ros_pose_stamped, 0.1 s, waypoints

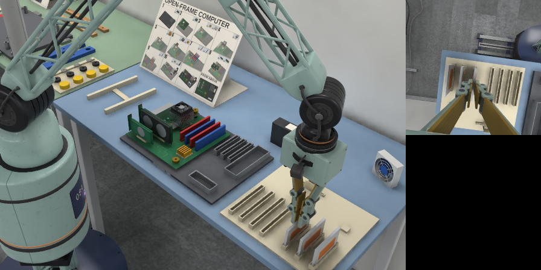R 766 -251 869, 0 0 -100, -71 71 0, 6. Base. Camera 521 -1058 1744, 0 79 -61, 100 0 1
pose: {position: {x: 0.7656, y: -0.2509, z: 0.8694}, orientation: {x: 0.384, y: -0.924, z: 0.000, w: 0.001}}
gripper: {position: 0.0059}
base: {forward: 0.0000, left: 0.0000, turn_left: 0.000}

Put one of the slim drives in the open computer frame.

pose: {position: {x: 0.7651, y: -0.2509, z: 0.8820}, orientation: {x: 0.381, y: -0.924, z: 0.001, w: 0.000}}
gripper: {position: 0.0004}
base: {forward: -0.0002, left: 0.0003, turn_left: 0.001}
